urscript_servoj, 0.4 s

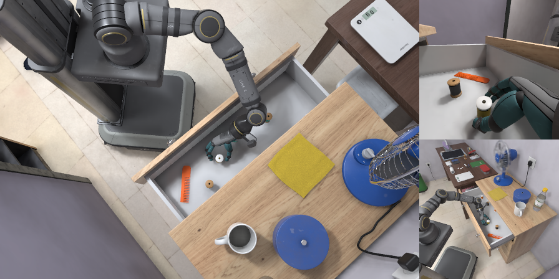R joints -13 94 -57 70 21 66 169, 387 -308 28, -1 -67 -74, -100 0 1, 42, tips 13 12 105, 18 66 105, 3 67 106. Torso joints 526. Camera 359 -459 1201, -1 18 -98, 100 8 1
servoj([-0.2213, 1.6376, -0.9963, 1.2264, 0.3613, 1.1523, 2.9566])
rq_move(121)
set_thumb([0.013, 0.012, 0.105])
set_index([0.018, 0.066, 0.105])
set_middle([0.003, 0.067, 0.106])
set_torso([0.526])

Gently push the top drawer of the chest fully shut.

servoj([-0.2963, 1.5189, -1.0402, 1.3675, 0.3310, 1.1499, 2.8941])
rq_move(122)
set_thumb([0.013, 0.011, 0.105])
